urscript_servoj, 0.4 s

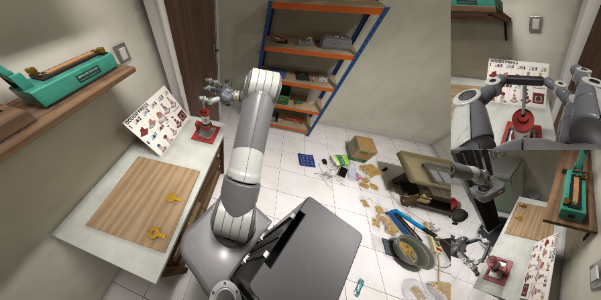R joints 61 48 7 85 53 103 -74, 642 -372 1142, 84 55 -3, 55 -84 0, 74, tips 0 -51 176, 30 94 177, 0 46 178, -30 105 172. Torso joints 765. Base. Camera -7 104 1627, 44 -43 -79, -71 -71 0
servoj([1.0621, 0.8304, 0.1203, 1.4772, 0.9311, 1.7903, -1.2890])
rq_move(131)
set_thumb([0.000, -0.051, 0.176])
set_index([0.030, 0.094, 0.177])
set_middle([0.000, 0.046, 0.178])
set_ring([-0.030, 0.105, 0.172])
set_torso([0.765])
set_base([0.000, 0.000, 0.0000])

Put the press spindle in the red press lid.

servoj([1.0648, 0.8542, 0.1259, 1.4808, 0.9323, 1.7843, -1.3194])
rq_move(155)
set_thumb([0.000, -0.038, 0.175])
set_middle([0.000, 0.028, 0.175])
set_ring([-0.030, 0.108, 0.170])
set_base([0.000, 0.000, -0.0001])
